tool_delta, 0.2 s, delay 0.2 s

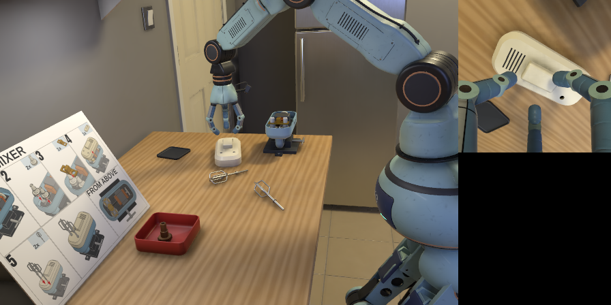R -42 458 1352, 0 100 0, 0 0 -100, 50, tips 0 -33 147, 29 17 146, -29 17 147. Base. Camera 550, -3 37 93, 100 7 0

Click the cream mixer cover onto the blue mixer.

R500500526500500500491t500505500i496498500m505497500 B500500500
